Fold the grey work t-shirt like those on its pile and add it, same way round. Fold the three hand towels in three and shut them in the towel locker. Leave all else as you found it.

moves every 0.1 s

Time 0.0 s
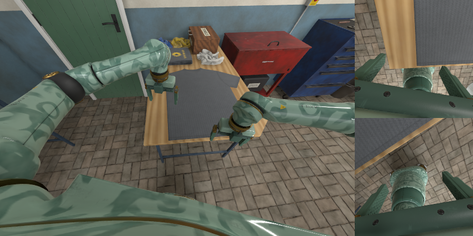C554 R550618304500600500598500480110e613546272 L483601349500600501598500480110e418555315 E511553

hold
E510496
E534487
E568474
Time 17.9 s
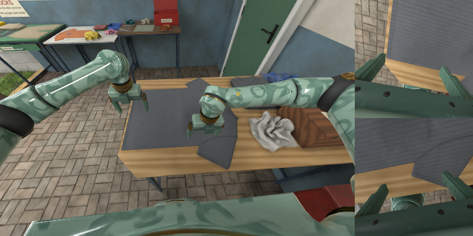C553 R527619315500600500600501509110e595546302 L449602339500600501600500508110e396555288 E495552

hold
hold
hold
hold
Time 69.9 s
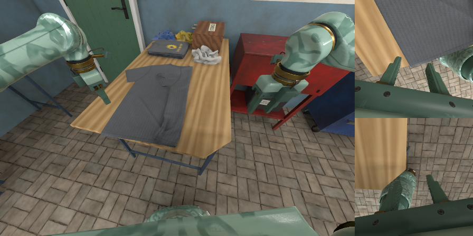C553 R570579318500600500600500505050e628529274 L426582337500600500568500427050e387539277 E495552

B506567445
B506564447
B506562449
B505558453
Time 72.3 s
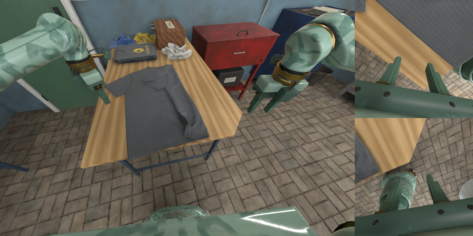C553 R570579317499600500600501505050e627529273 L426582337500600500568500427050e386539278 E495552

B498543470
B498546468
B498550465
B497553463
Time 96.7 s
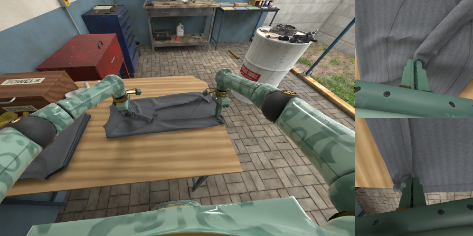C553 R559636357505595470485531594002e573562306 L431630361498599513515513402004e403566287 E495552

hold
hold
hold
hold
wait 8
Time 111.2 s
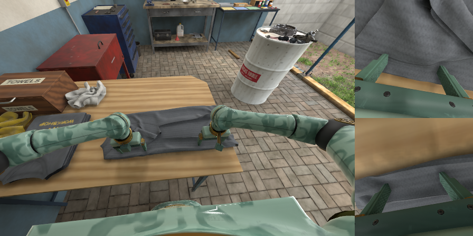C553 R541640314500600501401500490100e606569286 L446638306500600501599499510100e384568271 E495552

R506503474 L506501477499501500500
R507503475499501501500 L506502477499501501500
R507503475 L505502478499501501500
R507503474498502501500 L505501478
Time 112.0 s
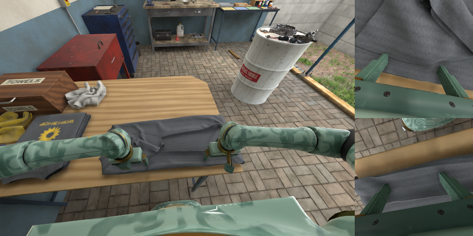C553 R545640296500600501400501492100e613569279 L450638289501600500600499508100e382570267 E495552

L500502498500501501500
hold
L500501499
L500501499
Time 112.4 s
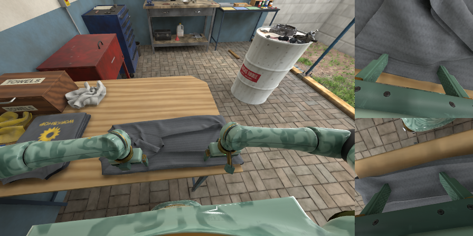C553 R545640296501600501400501492100e614569279 L450638289500600501600500508100e382570267 E495552

R500496498 L500495499
R501486498 L500486499
R501478499 L500480499
R500475499500500500490 L500479500499500500490
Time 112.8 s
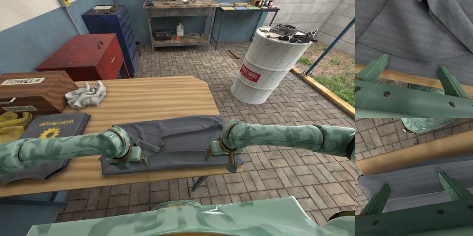C553 R545634295500600500400500492100e615566279 L450633289500600500600500508100e381568268 E495552

R499475501500502500500 L499479500499501500500
R499475504500503500491 L497479501500502500481
R498474508500504500500 L494478501
R497475513499504500490 L491479502500502500490
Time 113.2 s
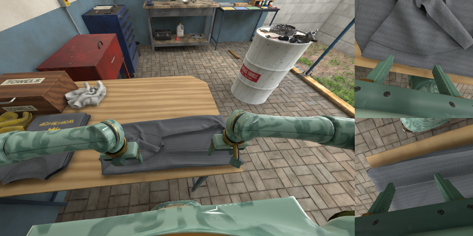C553 R545624297500600501400500496080e615561281 L449624289500600500600500506080e379562269 E495552

R495475519499504500500 L488479503
R493475524500505500490 L485479503500502500490
R492474527500505499500 L482479504500502500500
R492474530500504499490 L479480504499502500490
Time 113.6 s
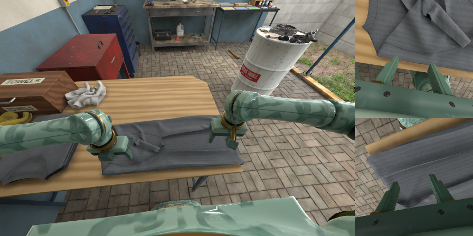C553 R542613307500600500400500503060e612555288 L443615290500600500600500503060e374555266 E495552

R490474535500504500500 L476480505499502500500
R490474538500504500500 L475479505500502500500
R492481528500503500500 L482485504
R497492511 L492494502500501501500
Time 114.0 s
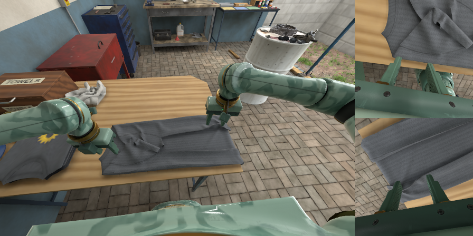C553 R539603321500600500400500508050e606549295 L434607293501600500600499500050e369549259 E495552

hold
L501500499
hold
hold
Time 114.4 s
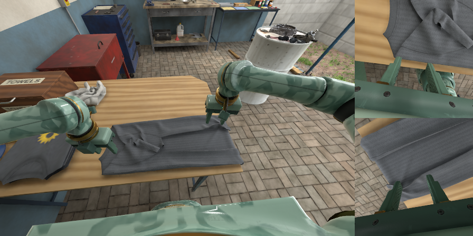C553 R539602322500600500400500509050e605549295 L433607293500600500600500500050e369549259 E495552

B500502502
B499509513
B497521530
L496500499500500499500 B495532545
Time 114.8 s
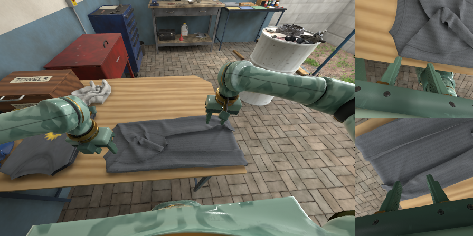C553 R538603322499600500400499509050e604549294 L433607293499600500600501500050e367549258 E495552

R495498499 B494540556
B493542560
L501500499 B493539556
B495530544
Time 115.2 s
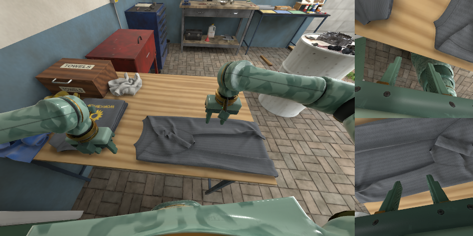C553 R539602322500600500400500509050e606549295 L433607293500600500600500500050e370549258 E495552

B497520529
hold
hold
hold
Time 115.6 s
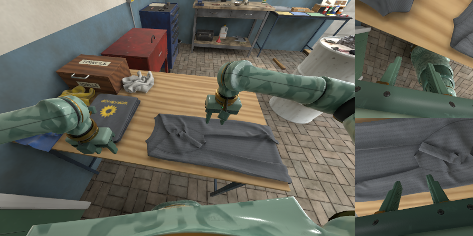C553 R538602322500600500400500509050e605549295 L433607293500600500600500500050e369549259 E495552

hold
hold
R500501500 L500501500
R501508500e500505502 L501507500e499506502
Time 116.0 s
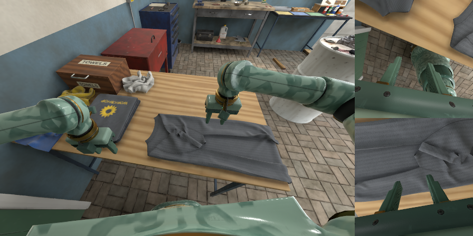C553 R539602322500600500400500509050e606549295 L433607293500600500600500500050e369549259 E495552

R500517500e501513504 L501516500e499514504
R500524500499500500500e502519505 L499523500e498520504
R500525500e502521505 L499525500e498522504
R501524499e502521505 L500525499e498522504
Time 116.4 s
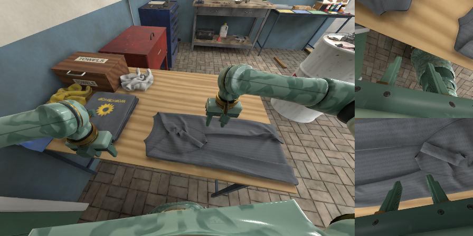C553 R539604319500600499400500509050e606548294 L433609290500600500600500500050e368548257 E495552

R500519499e502518505 L501519499e498520505
R500511499501500500500e502513506 L501511500e498515504
L500503500
hold
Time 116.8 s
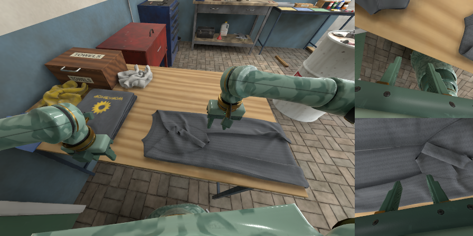C553 R539602315500600500400500508050e608547292 L434607286500600500600500500050e368547255 E495552

hold
R500500499
hold
R494500504 L503501501
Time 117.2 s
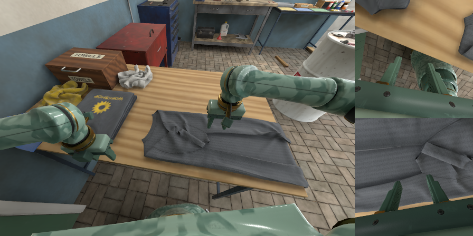C553 R539602315500600500400500508050e607547292 L434607286500600500600500500050e368547255 E495552

R479500514501501500500 L512500505500502500500
R466500523502502500497 L518501509500503500497
R462501526503502500500 L520502511500503500500
R464501525503502500500 L520502509500503500500
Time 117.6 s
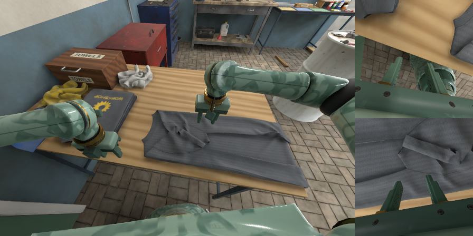C553 R527602324501600502401500511047e596547300 L440607290500600500600500496047e373549263 E495552

R464501523503502500500 L521501508500504500500
R465502522504501500497 L520502508500504499500
R465503521504501500500 L519503508501503499500
R467503520503502500500 L518504507501503500496
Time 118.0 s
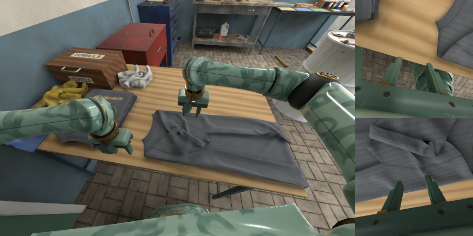C553 R513603334502600506401501513044e580548307 L449609293500600500600500491047e379551272 E495552

R468503519503502500500 L517504506500503500500
R469504517504502501497 L517504506500503500500
R470504515504502501500 L517504505500503500500
R471504514504501500500 L517505505500504500497
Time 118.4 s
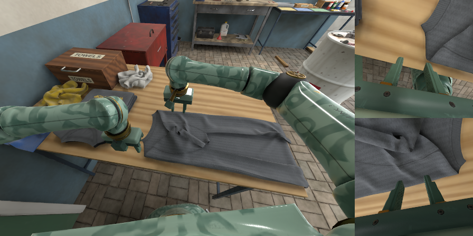C553 R499605341502599510401500516041e565549309 L456610296499600499599500487043e386552278 E495552

R471505513503501500500 L516505504501504499500
R472507512503502500500 L515505503
R473508510 L515506502500501500500
R475510509501500501497 L514507502
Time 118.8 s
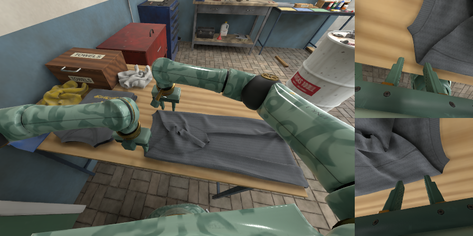C553 R488608347503599513402501518041e551551309 L463613298500600500599500483040e392555283 E495552

R476514509 L514508503
R476517507 L513510502500500499497
R477519506 L513511501
R482516505 L510509500501500500500
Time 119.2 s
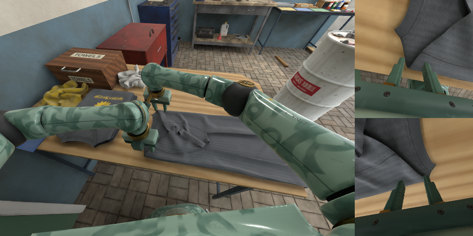C553 R478615350503599513402500518038e538554306 L468617299500600499599500483037e397558285 E495552

R490510502 L506505500
hold
hold
hold
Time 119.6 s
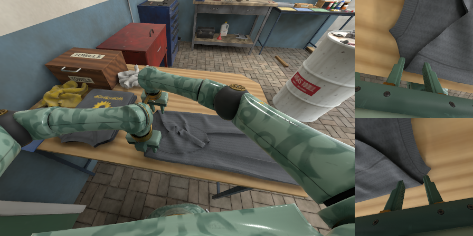C553 R475618351502599513402500517038e534555304 L470619299500600500598500483037e398559286 E495552

L500499499
hold
hold
R500504500500500499500 L500503500500500499500
R501509500500500498500 L501507500499500498500
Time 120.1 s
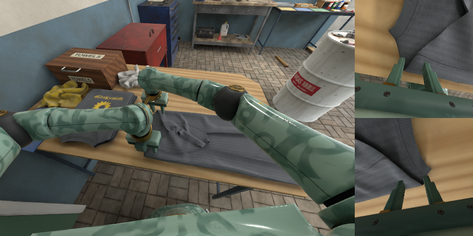C553 R475619351503599513402501517038e534556304 L470620299501600500598499483037e398559286 E495552

R501512500500500497500 L500509500499500498500e497512494
R501512500 L500509500500500498500
R501511500500500498500 L501508500500500497500
R502510500500500498500 L501508499
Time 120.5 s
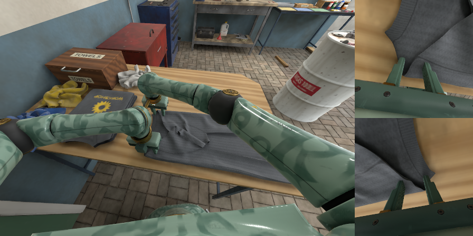C553 R476624351507599513402504517038e531558302 L470623299504600499598495483037e397564283 E495552

R501506500 L500505499500500499500
hold
hold
R501502500500500499494 L501503499500500500496
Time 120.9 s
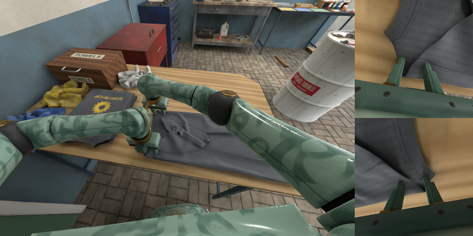C553 R476624351507599513402505518036e529558302 L470624299505600499598495483037e396564283 E495552

R502502499500500499490 L503503499500500499490
R503503499499500499500 L503503499499500499500
R503503500499500499493 L502503499499500499495
R504502500 L503503499
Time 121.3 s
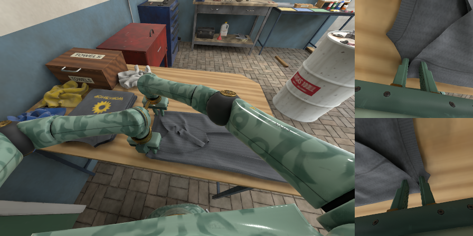C553 R477624351509599512402507517022e529558302 L471624299507600499598493483022e397565283 E495552

R504503499500500499494 L503503499500500499494
R504503499 L504503499
R504503499500500499495 L503503499499500499494
R504503500 L503503499
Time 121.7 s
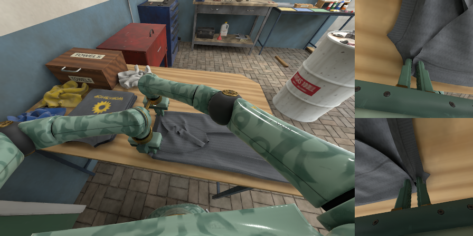C553 R478624351510599513402507517012e530558303 L472623299508600499598492483011e397565283 E495552

R504503500499500498496 L503503499499500499496
R504503499 L504503498
R504503499500500499495 L503503498500500499500
R504503499500500499500 L503503498
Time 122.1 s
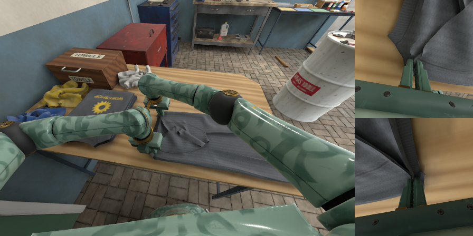C553 R479624350511599512402509517003e531558303 L473623299510600499598490483007e397565283 E495552

R504503500 L503503498499500499500
R503503500
L502503499
hold
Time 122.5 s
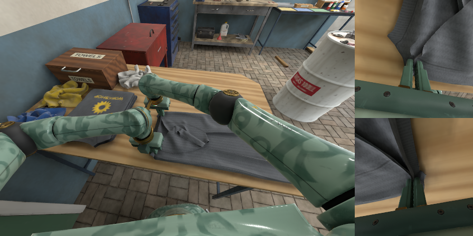C553 R479624350512599512402510517003e531558303 L474623298510599498598490483007e398566283 E495552

hold
hold
R509494499 L507494498500500502500
R515485498499500502500 L513485497500500503500
R518479497499501504500 L518480497501500503500
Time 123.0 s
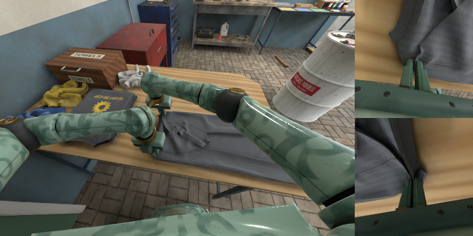C553 R482622350511599512402509517003e537557304 L477620298508600498598492483006e401563285 E495552

R518477496499501504500 L517478496501500503500
R517477496499500503500 L516478496500500504500
R517478497499500503500 L516478497500500504500
R517477497499500504500e527487506 L516478498500500503500
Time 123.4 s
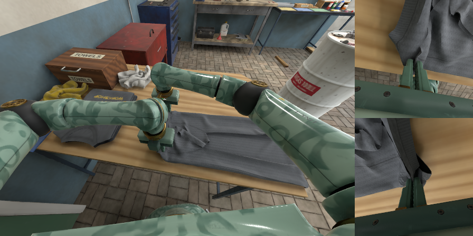C553 R489612349505599511402503518003e550554308 L484611296503600499598497483006e409555293 E495552

R515479497499500504500 L514480497500500503500
R510486498 L509488498
L503496499
L500500499500500500500
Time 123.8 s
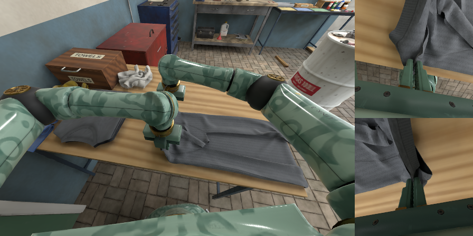C553 R493607348502599510402500518003e557551309 L487606296500600500598500483006e415549296 E495552

R499499499
R500499499
hold
hold
hold
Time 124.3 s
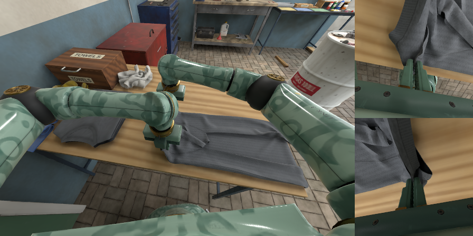C553 R493607348502599510402500518003e557551309 L488606296500600500598500483006e415549296 E495552

R508490498499500500500 L508490498e508496503
R516481497498500500500 L516480497
R520476496 L520476497
R520477496498500500500 L520477497
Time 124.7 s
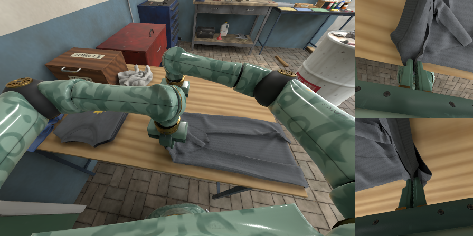C553 R498601347501600509402500518003e562548310 L493600295500600500598500483006e420545298 E495552

R520476496497500500500 L519477496
R519477496497500500500 L519477496
R520476496498500500500 L519476496
R520476496498500500500 L519476496e519484502
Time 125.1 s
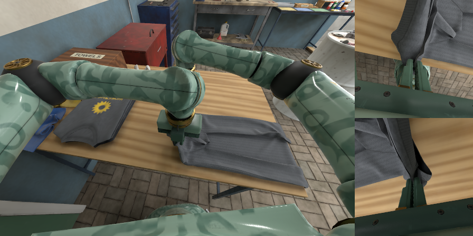C553 R507591346501600506402500518003e570541309 L501590293500600500599500483006e429536300 E495552

R519476496497500500500 L519477497
R519477496497500500500 L519478497
R520476496 L519476496
R520477496498500500500 L519477496
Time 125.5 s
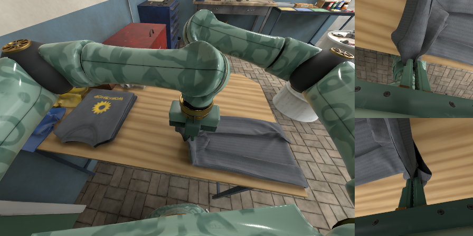C553 R515581344501600503402500518003e577535308 L509580292500600500599500483006e437528300 E495552

R519477496498500500500 L518477496
R517478497498500500500 L517478497
R511486498498500500500 L511486498e511492498
Le503501500
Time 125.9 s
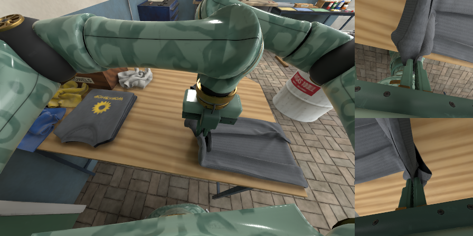C553 R522573343500600500402500518003e582530306 L516572291499600500599501483006e443521299 E495552

hold
hold
hold
hold
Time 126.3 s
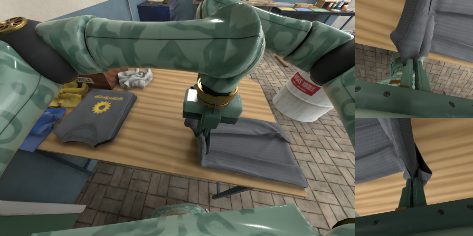C553 R522573343500600500402500518003e582530306 L516572291500600500599500483006e444522299 E495552

L500500499
L500499498
hold
R500499499
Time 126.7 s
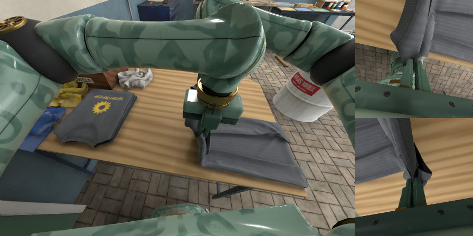C553 R522573343500600500402500518003e582530306 L516572291500600500599500483006e444522299 E495552

hold
hold
B500499500
B498492500
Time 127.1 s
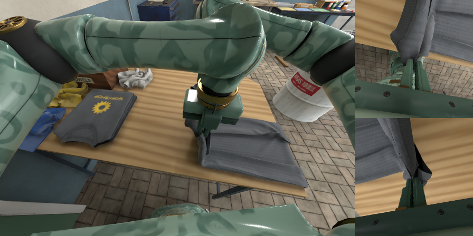C553 R522573343500600500402500518003e583530306 L516572291500600500599500483006e444522299 E495552

B495482500
B493473500
B491465500
B489458500
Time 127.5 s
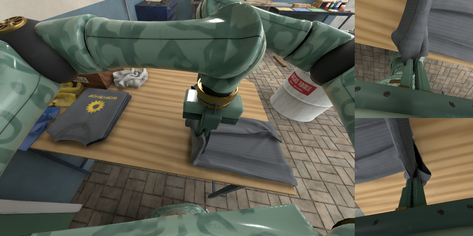C553 R522573343500600500402500518003e583530306 L516572291500600500599500483006e444522299 E495552

B489456500
B489455500
B489457500
B490463500
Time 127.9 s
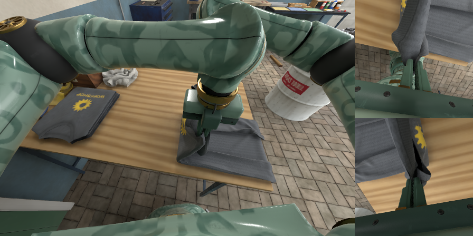C553 R522573343500600500402500518003e582530306 L516572291500600500599500483006e444522298 E495552

B492471500
B495480500
L498500500 B498489500
hold
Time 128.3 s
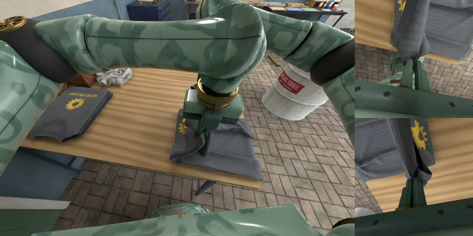C553 R522573343500600500402500518003e582530306 L516572291499600500599501483006e443522299 E495552

hold
hold
hold
hold
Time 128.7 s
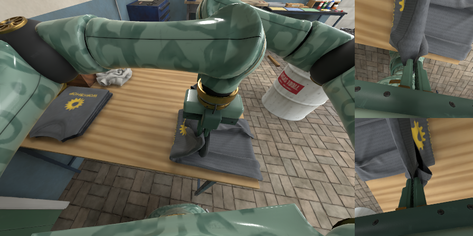C553 R522573343500600500402500518003e582530306 L516572291500600500599500483006e444522299 E495552

hold
hold
hold
hold
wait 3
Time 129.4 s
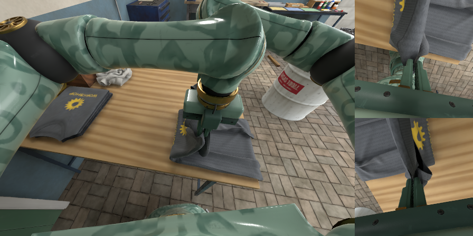C553 R522573343500600500402500518003e582530306 L516572291500600500599500483006e444522299 E495552

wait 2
B500499501
R499499500 L499500500 B499498501
B498498502
R500499500500501500500 L498499500500501500500 B498497502
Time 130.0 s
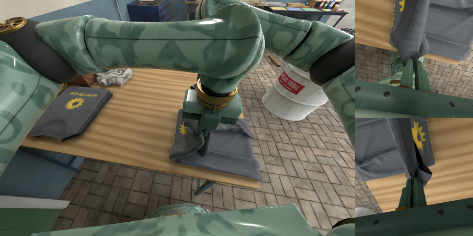C553 R521573343500600500402500518003e582530306 L516572291500600500598500483006e443522299 E495552

R499499501 L497499500 B498496503
L498500501 B498496504
R499500501500501500500 L498500502500501500500 B498495504
R498499501 L497499502 B497494504
